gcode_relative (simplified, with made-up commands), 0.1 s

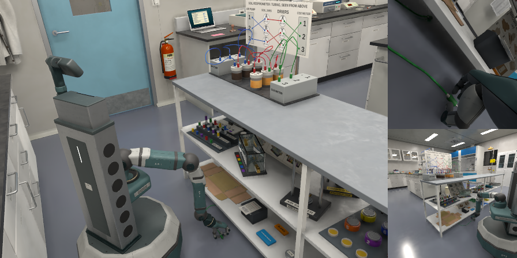R 377 -363 1, -11 -15 -98, 81 -59 0, 13, tips 18 27 106, 18 67 108, 6 43 74. Base. Camera -797 -1131 1437, 71 55 -44, 58 -81 -8

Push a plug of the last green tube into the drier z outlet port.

G91 G1 X0.2 Y-0.5 Z-2.2 A0.0 B0.0 C0.0 S12.5
